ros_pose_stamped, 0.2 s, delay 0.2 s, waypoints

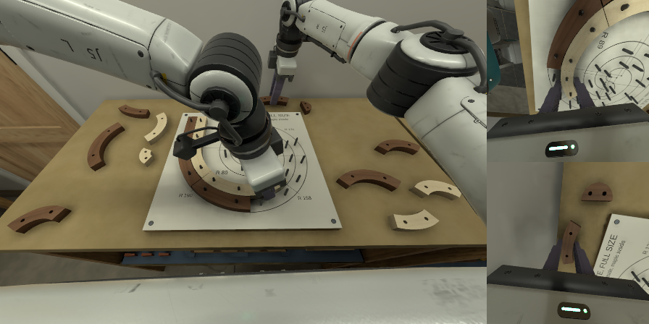R 697 -134 28, 21 4 -98, -98 3 -21, 29. L 320 -58 39, 8 -25 -96, 95 30 0, 34. Base. Head -2 53. Camera 144 -3 366, 60 -2 -80, -4 -100 0
right_pose: {position: {x: 0.6970, y: -0.1342, z: 0.0277}, orientation: {x: -0.693, y: 0.713, z: -0.058, w: 0.091}}
right_gripper: {position: 0.0290}
left_pose: {position: {x: 0.3202, y: -0.0583, z: 0.0387}, orientation: {x: 0.586, y: 0.800, z: -0.079, w: 0.107}}
left_gripper: {position: 0.0344}
base: {forward: 0.0000, left: 0.0000, turn_left: 0.000}
head: {pan: -0.035, tilt: 0.924}

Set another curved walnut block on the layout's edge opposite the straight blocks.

right_pose: {position: {x: 0.6781, y: -0.1348, z: 0.0821}, orientation: {x: -0.652, y: 0.750, z: -0.063, w: 0.088}}
right_gripper: {position: 0.0163}
left_pose: {position: {x: 0.3201, y: -0.0578, z: 0.0674}, orientation: {x: 0.585, y: 0.800, z: -0.081, w: 0.108}}
base: {forward: -0.0001, left: 0.0000, turn_left: 0.000}
head: {pan: -0.045, tilt: 0.918}
